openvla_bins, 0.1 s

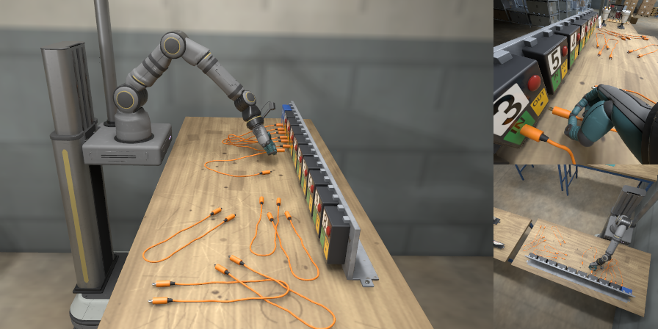R 105 -43 1428, 56 67 48, -5 61 -79, 0, tips 14 29 91, 16 44 92, 6 37 56. Base. Camera 1422, 3 -92 -40

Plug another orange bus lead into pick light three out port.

128 128 128 128 128 128 2 128 128 128 128 128 128 128 128 128 128 128 128
